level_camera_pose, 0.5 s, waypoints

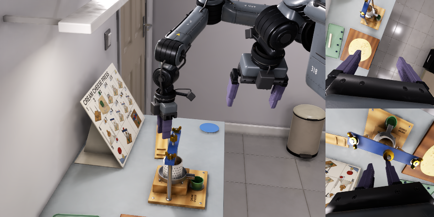R 23 688 1232, -1 100 -1, 38 -1 -93, 32. L 222 403 888, -6 94 35, 100 5 5, 94. Base. Camera 907, 1 44 90, 100 -3 0
R506672558499600499538499407032 L555601472494594535600505505094 B500500500

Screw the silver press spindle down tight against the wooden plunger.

R509672562500600499560499420032 L556601472
